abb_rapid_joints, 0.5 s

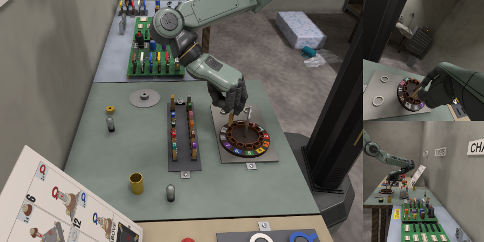R joints -35 34 46 40 -109 -122, 403 374 96, -19 7 -98, -92 34 20, 0, tips 26 57 144, 27 80 149, 7 43 87, -13 42 77. Torso joints 769. Camera 454 967 572, 9 -74 -66, -99 -12 1
MoveAbsJ [-34.6,34.4,46.1,40.3,-108.6,-121.6], vmax, fine, tool0;
g_MoveTo 0.0;
Set_thumb [26.4,56.6,144.2];
Set_index [27.0,79.5,149.5];
Set_middle [6.9,43.0,87.1];
Set_ring [-13.2,41.5,76.7];
Set_torso [768.6];

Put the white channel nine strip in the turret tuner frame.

MoveAbsJ [-34.7,34.4,45.3,39.7,-107.6,-122.8], vmax, fine, tool0;
Set_thumb [27.2,63.1,141.3];
Set_index [26.8,72.6,147.6];
Set_middle [6.8,43.5,86.8];
Set_ring [-13.2,41.2,76.7];
